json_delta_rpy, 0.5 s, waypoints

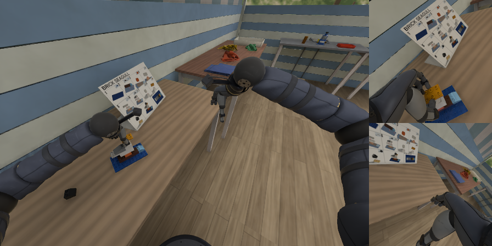R 548 -195 242, 0 0 -100, 100 0 0, 96, tips 15 -12 123, 21 106 124, 4 106 125, -13 107 122, -28 104 102. L 544 211 120, 8 -10 -99, -86 -52 -2, 17, tips 16 -22 107, 18 -64 108, 6 -44 66, -10 -41 59, -21 -41 54. Base. Camera 133 -10 561, 74 -8 -67, -11 -99 0

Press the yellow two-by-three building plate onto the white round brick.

{"right": {"position": {"x": -0.2, "y": -0.1, "z": 0.1}, "rotation": {"roll": -0.1, "pitch": 0.0, "yaw": 0.0}}, "left": {"position": {"x": -0.3, "y": 0.7, "z": -6.8}, "grip": 0.15, "thumb": {"thumb_x": 0.3, "thumb_y": -1.3, "thumb_z": -1.1}, "index": {"index_x": 0.8, "index_y": 2.0, "index_z": -0.5}, "middle": {"middle_x": 0.0, "middle_y": -0.1, "middle_z": 0.0}, "ring": {"ring_x": -0.2, "ring_y": -0.3, "ring_z": -0.3}, "little": {"little_x": 0.5, "little_y": 0.0, "little_z": 0.1}}, "base": {"forward": 0.3, "left": 0.0, "turn_left": 0.0}}
